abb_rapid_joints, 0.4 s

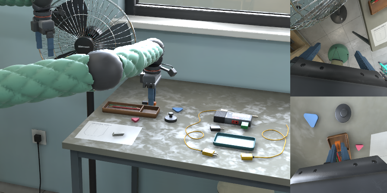R joints 102 28 -108 75 -77 80 -89, 944 -141 56, 0 0 -100, -72 -69 0, 15. L joints 108 46 -87 120 108 -97 75, 627 139 239, 0 0 -100, 0 -100 0, 110. Torso joints 468. Camera -4 -1600 776, 49 79 -37, 85 -53 1
T_ROB_R: MoveAbsJ [101.9,27.7,-108.5,75.3,-76.9,80.2,-89.1], vmax, fine, tool0;
T_ROB_R: g_MoveTo 15.0;
T_ROB_L: MoveAbsJ [107.5,46.1,-87.2,119.7,107.8,-97.2,75.1], vmax, fine, tool0;
T_ROB_L: g_MoveTo 110.0;
Set_torso [468.3];

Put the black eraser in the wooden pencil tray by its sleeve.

T_ROB_R: MoveAbsJ [101.5,27.6,-108.6,75.1,-77.3,79.8,-89.1], vmax, fine, tool0;
T_ROB_R: g_MoveTo 0.1;
